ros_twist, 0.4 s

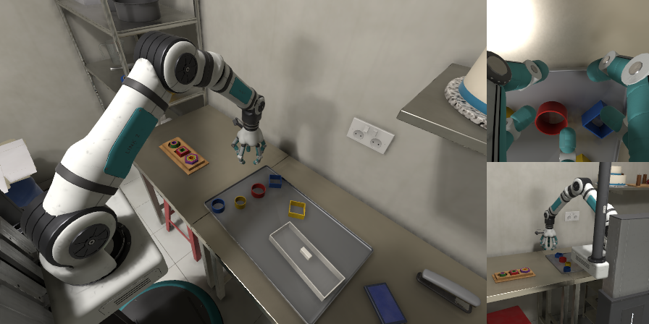R 658 158 923, 0 1 -100, 55 -84 -1, 68, tips 0 -42 146, 39 -13 146, 25 34 146, -25 34 147, -40 -13 146. Base. Camera 140 -377 1595, 49 54 -69, 76 -65 3

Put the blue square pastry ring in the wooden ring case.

twist: {linear: {x: 0.107, y: -0.208, z: -0.030}, angular: {x: -0.01, y: 0.01, z: 0.35}}
gripper: {position: 0.068}
thumb: {thumb_x: 0.000, thumb_y: 0.000, thumb_z: 0.000}
index: {index_x: 0.000, index_y: 0.000, index_z: 0.000}
middle: {middle_x: 0.000, middle_y: 0.000, middle_z: 0.000}
ring: {ring_x: 0.000, ring_y: 0.000, ring_z: 0.000}
little: {little_x: 0.000, little_y: 0.000, little_z: 0.000}
cmd_vel: {linear: {x: 0.000, y: 0.000}, angular: {z: 0.000}}
